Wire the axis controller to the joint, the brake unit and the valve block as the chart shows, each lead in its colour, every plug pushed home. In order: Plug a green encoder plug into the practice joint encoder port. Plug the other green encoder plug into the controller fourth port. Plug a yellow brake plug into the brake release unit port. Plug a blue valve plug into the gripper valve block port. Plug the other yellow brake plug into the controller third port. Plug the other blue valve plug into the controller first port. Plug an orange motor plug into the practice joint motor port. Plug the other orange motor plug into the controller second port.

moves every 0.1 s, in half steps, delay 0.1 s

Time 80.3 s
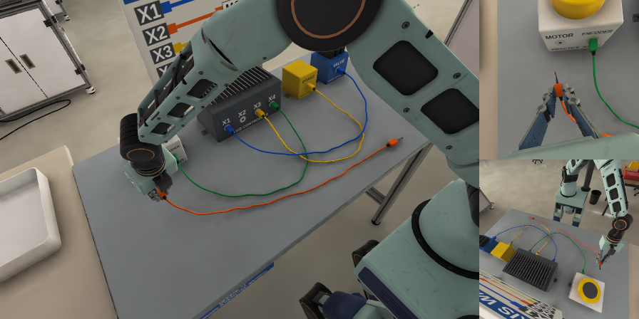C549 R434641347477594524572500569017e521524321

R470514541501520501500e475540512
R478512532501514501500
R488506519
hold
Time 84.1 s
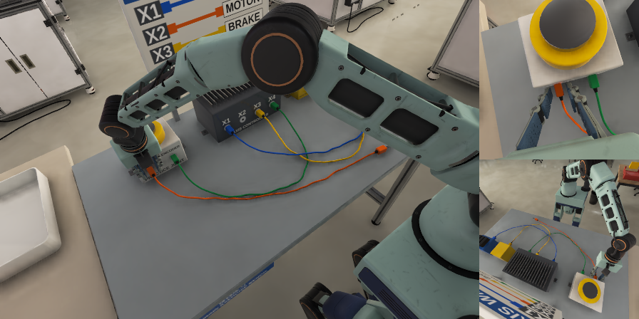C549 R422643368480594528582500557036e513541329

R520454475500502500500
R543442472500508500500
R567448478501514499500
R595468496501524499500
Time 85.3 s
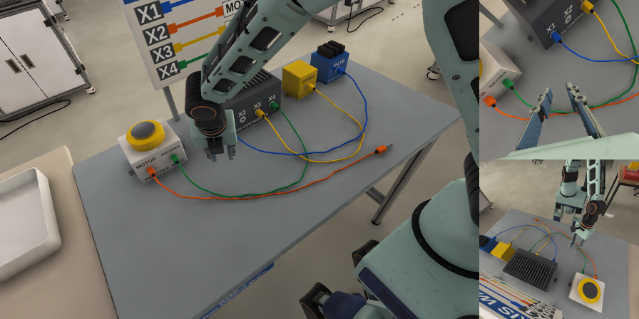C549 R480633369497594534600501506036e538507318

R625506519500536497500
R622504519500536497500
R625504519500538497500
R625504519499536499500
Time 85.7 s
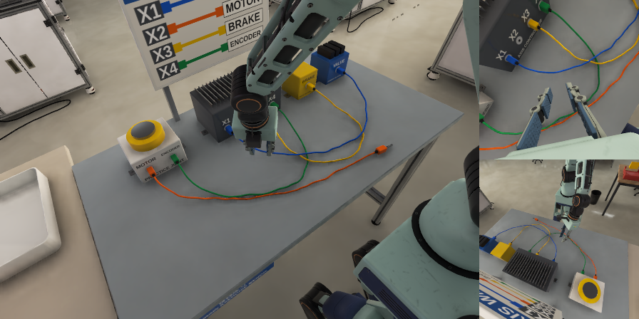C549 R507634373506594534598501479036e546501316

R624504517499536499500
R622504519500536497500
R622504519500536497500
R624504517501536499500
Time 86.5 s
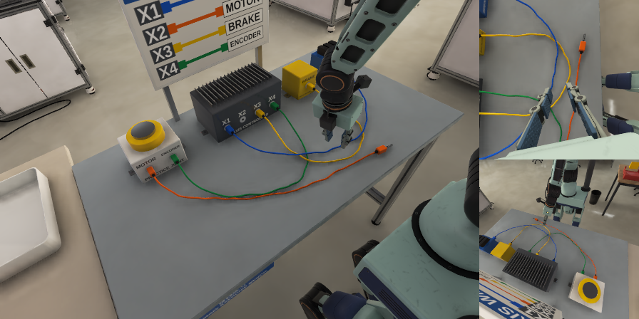C549 R561636381523594525573500431036e560496319

R619504519501534499500e524502528
R609504515500532497500
R597504514500528497500
R571502512501522499500
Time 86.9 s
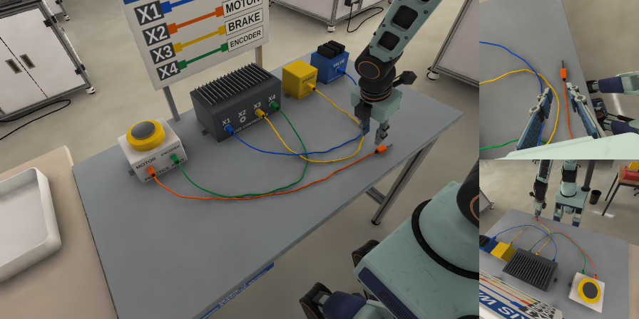C549 R586637385528594518553500415036e567496325

R548500507501514499500
R524500503
hold
hold
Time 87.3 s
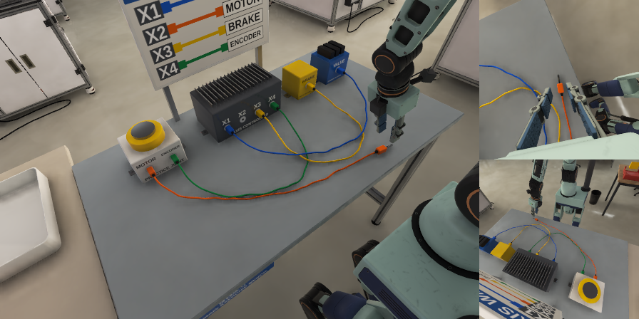C549 R595637386530594516546500411036e569497329

R500500500500502500500
hold
hold
R499528501500504500500
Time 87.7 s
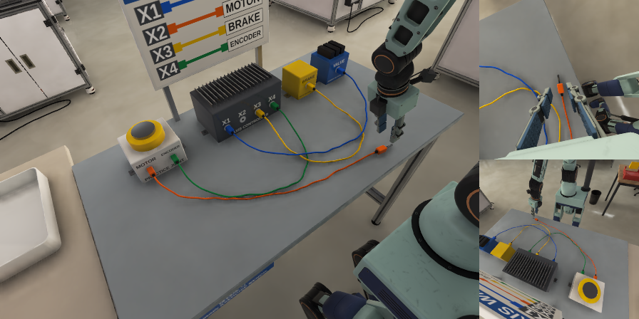C549 R595637386530594516545500411036e569497329

R500554503500510500500
R500560503500510500500
R501552501500506500500
R501544499
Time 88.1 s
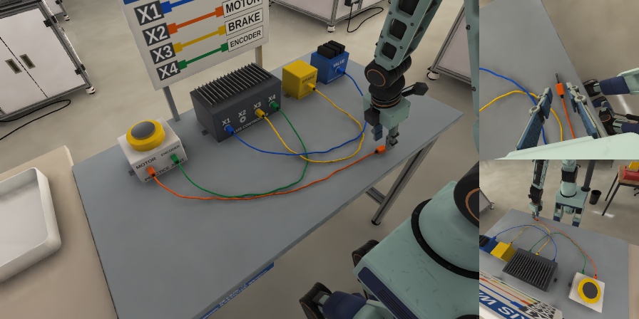C549 R595648386531594513540500408036e563503338

R500536500
R500518500
hold
hold
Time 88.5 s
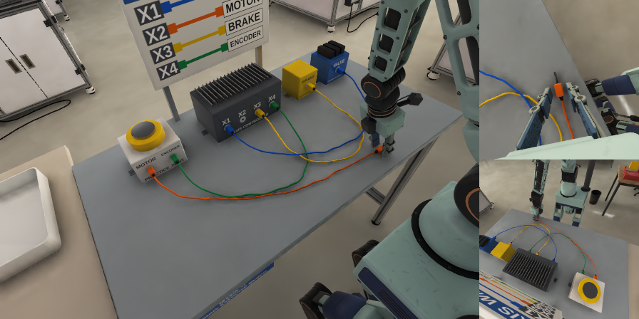C549 R596654387531594513539500408036e558508344

R500500500
hold
R500500500500502500464
hold
hold
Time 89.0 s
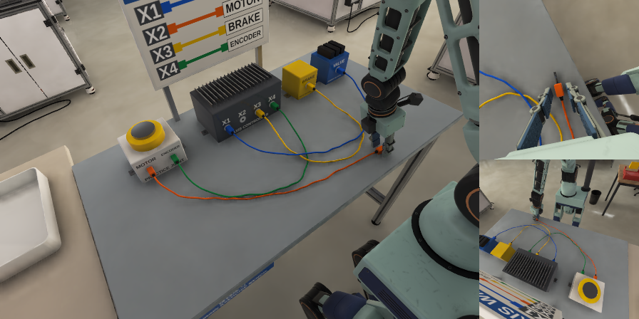C549 R596654386531594513539500408030e558508344

hold
hold
hold
hold
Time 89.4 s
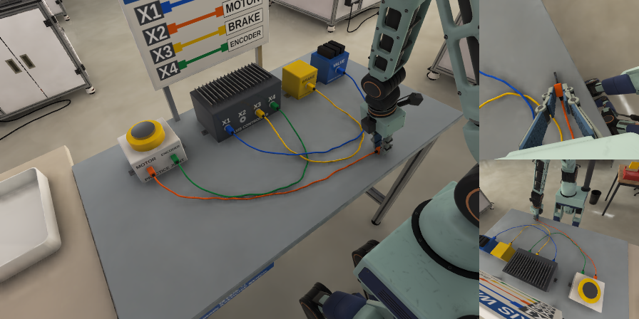C549 R596654386531594513539500408017e558508344

hold
R489476500500492500500
R473452502500482500500
R452440504500472500500
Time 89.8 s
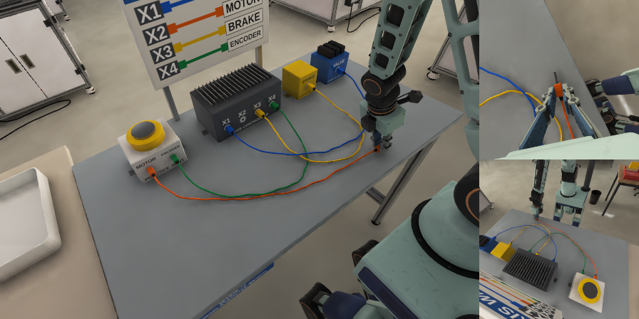C549 R594650387531594515542500409017e559507342

R432442508500462500500
R414460510499454499500
R401482512500448500500
R394496513500444500500
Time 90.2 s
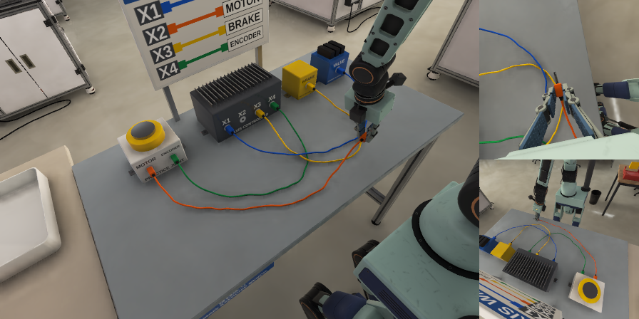C549 R578640388526594523567500426017e562499329

R391500513500442500500
R391500513499442501500
R393502512499444501500
R393500512500444503500e499504510
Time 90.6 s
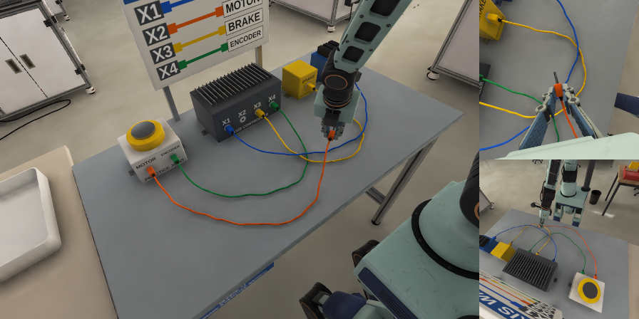C549 R555640391514594531592499461017e559499326

R390500512500444503500
R391500511499444501500
R390502512499442501500
R391500511500442503500
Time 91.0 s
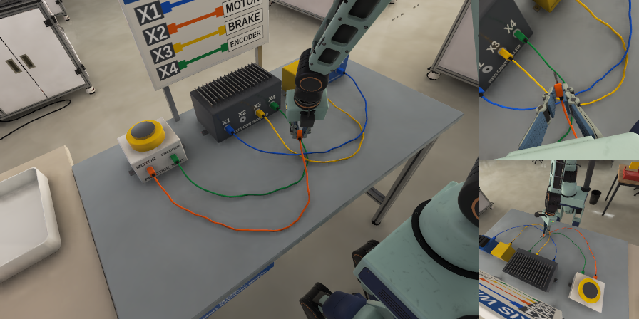C549 R531640393500594534600499502017e557500329

R396502512500444503500
R404504517500450503500
R420508524499460501500
R440510532499470501500
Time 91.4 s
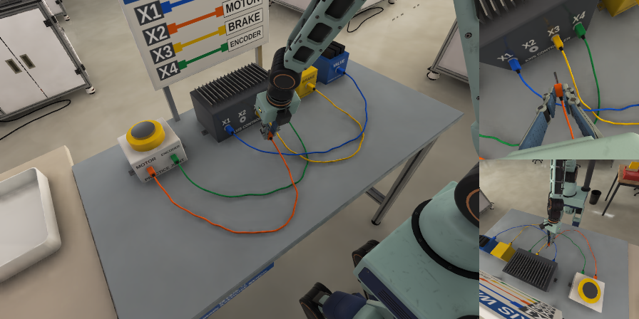C549 R509640397487594531591499541017e557504337

R454512537500476503500
R466514536500482503500
R477512530501488501500
R489506517
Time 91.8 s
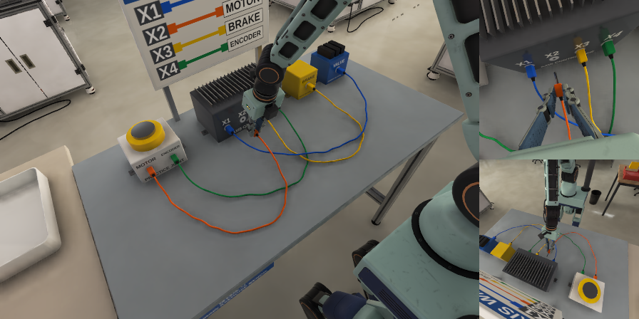C549 R500643404482594528583500555017e558510348

hold
R500500500
hold
hold
hold
